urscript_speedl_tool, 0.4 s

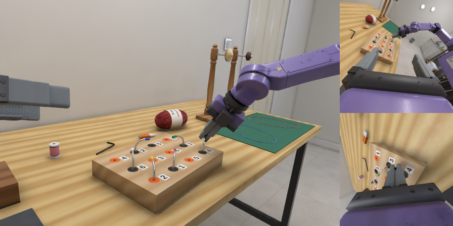R 121 240 663, -46 83 31, 84 53 -16, 5. L -181 91 342, 67 21 71, 72 -39 -57, 94. Camera 327, 2 26 97, 100 -6 0

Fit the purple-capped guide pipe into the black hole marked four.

speedl(in_tool([0.000, 0.002, 0.003, 0.00, 0.00, 0.00]), a=5) # right
rq_move(254) # right
speedl(in_tool([0.000, 0.000, 0.000, 0.00, 0.00, 0.00]), a=5) # left
rq_move(0) # left
